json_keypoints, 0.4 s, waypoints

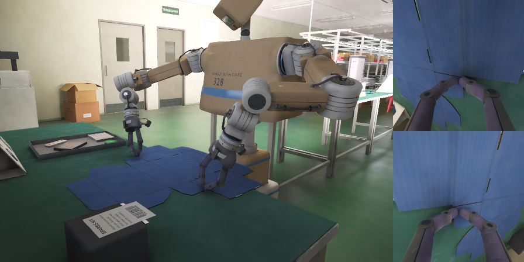R 423 -196 820, 14 42 -90, -4 91 42, 3, tips 0 -10 146, 0 10 147. L 419 199 819, 14 -42 -89, 3 91 -42, 3, tips 0 10 146, 0 -10 147. Base. Camera 950 749 1159, -65 -73 -23, -75 66 1
{"right": {"points": [406.3, -247.0, 927.1, 423.4, -206.6, 814.9, 422.6, -186.1, 824.4], "thumb": [0.0, -9.8, 146.2], "index": [0.0, 9.5, 146.5]}, "left": {"points": [401.9, 249.7, 926.5, 419.5, 209.5, 814.2, 418.7, 188.5, 824.0], "thumb": [0.0, 9.9, 145.5], "index": [0.0, -10.0, 146.8]}, "base": [0.0, 0.0, 0.000]}

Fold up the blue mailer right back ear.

{"right": {"points": [405.5, -246.9, 928.7, 421.6, -210.8, 814.2, 420.5, -181.8, 827.7], "thumb": [0.0, -18.8, 149.2], "index": [0.0, 9.8, 146.9]}, "left": {"points": [401.2, 249.9, 930.7, 417.8, 213.5, 816.5, 416.8, 185.2, 829.6], "thumb": [0.0, 17.6, 148.5], "index": [0.0, -10.5, 146.6]}, "base": [0.1, -0.1, 0.000]}
